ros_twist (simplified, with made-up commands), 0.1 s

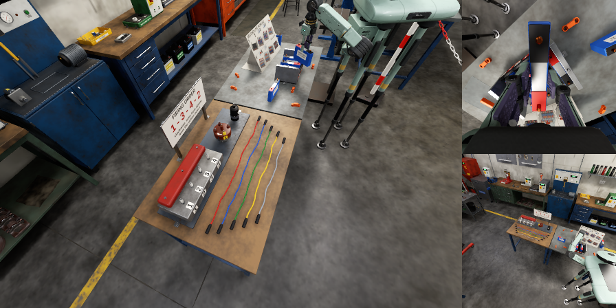R 551 138 252, -1 0 -100, 84 54 0, 27. Base. Camera 938 1493 947, 8 -57 -82, -100 -5 -7

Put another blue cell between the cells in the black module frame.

twist: {linear: {x: 0.118, y: -0.066, z: 0.008}, angular: {x: -0.03, y: -0.06, z: 1.36}}
gripper: {position: 0.017}
cmd_vel: {linear: {x: 0.000, y: 0.000}, angular: {z: 0.00}}
